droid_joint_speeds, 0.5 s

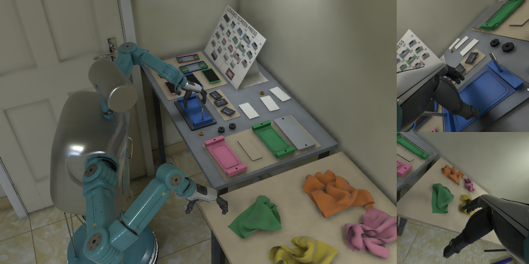R joints 134 84 -87 123 86 -86 39, 474 -370 194, 0 0 -100, 100 0 0, 96, tips 15 -12 123, 21 106 124, 4 106 125. L joints 125 85 -105 136 59 -80 74, 471 362 60, 0 -1 -100, -94 -35 0, 78, tips 15 -1 124, 21 -94 125, 4 -93 125. Torso joints 159. Base. Camera 426 -1204 1318, 3 73 -68, 100 -6 -2

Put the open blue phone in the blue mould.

[0.00, 0.00, 0.00, 0.00, 0.00, 0.00, 0.00, 0.00, 0.000, 0.000, 0.000, 0.000, 0.000, 0.000, 0.000, 0.000, 0.000, 0.13, 0.03, 0.19, -0.19, 0.17, -0.37, 0.07, 0.32, 0.000, -0.015, 0.001, 0.000, 0.012, 0.001, 0.000, 0.009, 0.000, 0.000, 0.000, 0.000, 0.000]
